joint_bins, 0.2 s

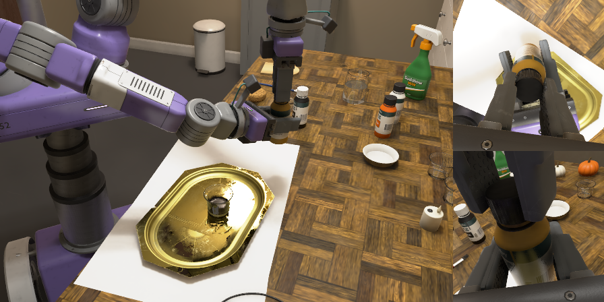R joints -28 97 29 46 49 33 63, 417 452 910, -13 96 -26, 99 13 0, 46. L joints 32 23 6 93 -24 58 -125, 419 433 981, 0 0 -100, 94 -33 0, 29. Torso joints 218. Camera 1072 19 1361, -75 33 -57, 41 91 0

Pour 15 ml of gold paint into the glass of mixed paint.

128 128 128 128 128 128 128 107 118 128 114 127 135 127 201 1 128
